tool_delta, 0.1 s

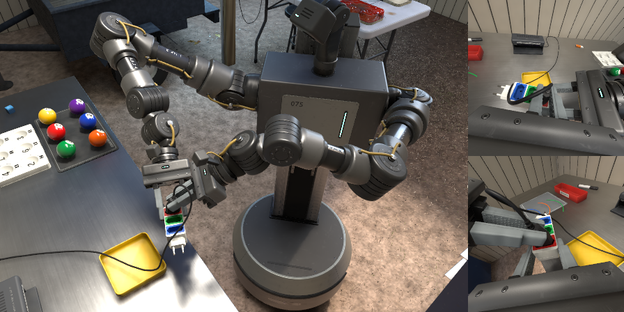R -142 701 536, 20 50 -84, -98 2 -22, 41. L -136 656 532, -82 54 -19, -23 0 97, 13. Camera 1696, 0 69 72, 100 0 0

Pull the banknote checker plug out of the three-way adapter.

R498496501500500498490 L510500501500500499487
